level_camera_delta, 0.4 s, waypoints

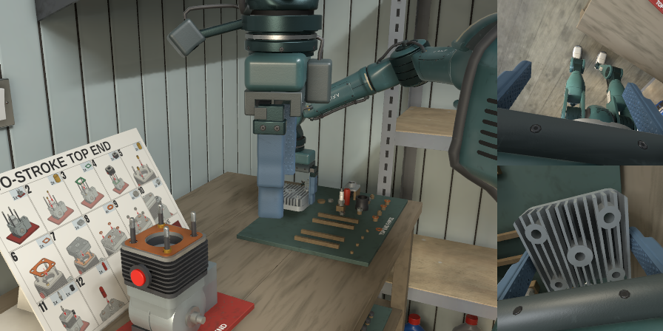R 104 455 1232, 0 100 1, -89 -1 46, 104. L 28 157 466, 0 100 0, 16 0 99, 110. Base. Camera 516, 0 29 96, 100 0 0

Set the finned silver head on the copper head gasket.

R438437383500501500490 L500500500 B500500500
